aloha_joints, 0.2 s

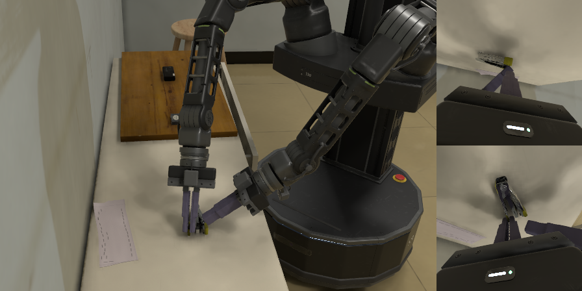R joints 7 76 6 68 -19 10 -27, 709 -73 475, 44 30 -85, -56 83 0, 5. L joints 1 77 2 83 -45 -24 -2, 678 -38 503, 60 -54 -59, 67 74 0, 0. Torso joints 358. Camera 1414 526 1259, -69 -51 -52, -61 79 4
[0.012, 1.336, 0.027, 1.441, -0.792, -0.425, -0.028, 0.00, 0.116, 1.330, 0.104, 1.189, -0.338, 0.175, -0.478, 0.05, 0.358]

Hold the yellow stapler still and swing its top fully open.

[0.011, 1.340, 0.026, 1.437, -0.790, -0.426, -0.029, 0.00, 0.116, 1.332, 0.104, 1.188, -0.338, 0.176, -0.479, 0.00, 0.358]
